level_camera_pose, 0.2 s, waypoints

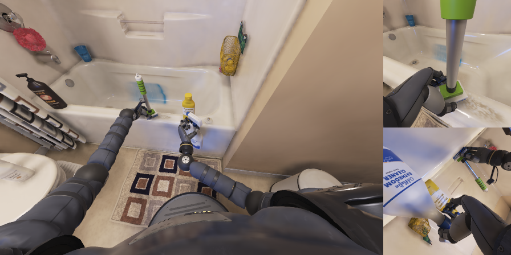R 12 540 422, 60 -11 79, -79 7 61, 45, tips 16 18 124, 25 76 125, 8 80 125, -10 43 56, -22 42 51. L -281 636 573, 45 84 31, 59 -2 -81, 48, tips 15 -14 124, 21 -78 125, 4 -77 126, -12 -77 121, -28 -89 109. Base. Head -10 54. Camera 1138, 0 81 59, 100 0 0
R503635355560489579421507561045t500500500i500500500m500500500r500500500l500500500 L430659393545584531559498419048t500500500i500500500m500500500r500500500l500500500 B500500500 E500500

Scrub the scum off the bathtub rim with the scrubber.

R503635355560489579421507561031t498525493i498488498m499486497r500500499l501499500 L436660391545584531559498419033t502464490i500522495m500510498r499502501
